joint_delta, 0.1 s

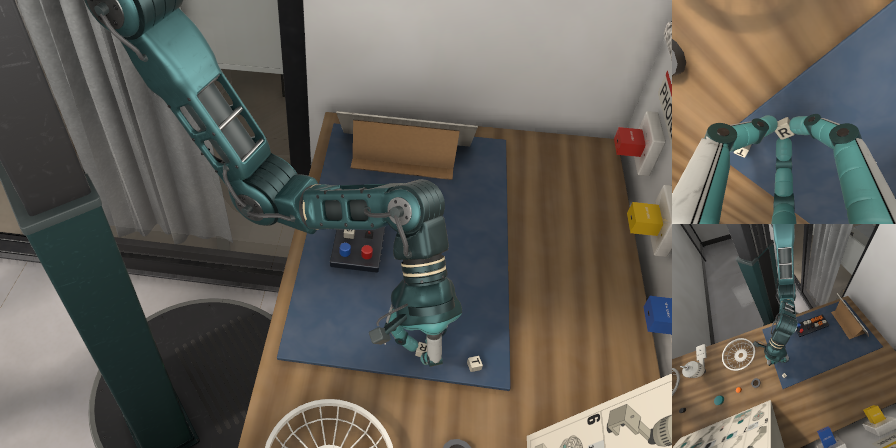R joints 61 26 92 -29 -86 -137, 266 -457 45, 3 -6 -100, 34 94 -5, 17, tips 0 -17 153, 14 8 151, -15 9 153. Torso joints 637. Base. Camera -122 -846 932, 34 57 -75, 85 -53 -1

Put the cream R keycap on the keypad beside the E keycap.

R460502506406477727485t500507498i497498498m507494496 B500500500
